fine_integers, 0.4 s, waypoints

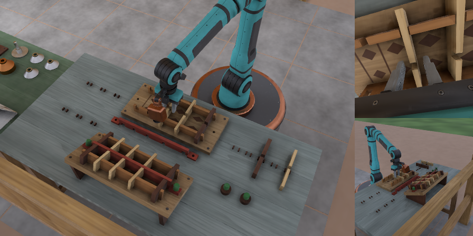R 592 10 63, 0 0 -100, -28 96 0, 36. Camera 1168 652 1175, -41 -42 -81, -71 70 0
59195,1025,6258,-4519,31073,-13,3647

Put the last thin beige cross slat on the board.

55173,8615,11265,-4513,31089,-33,3651
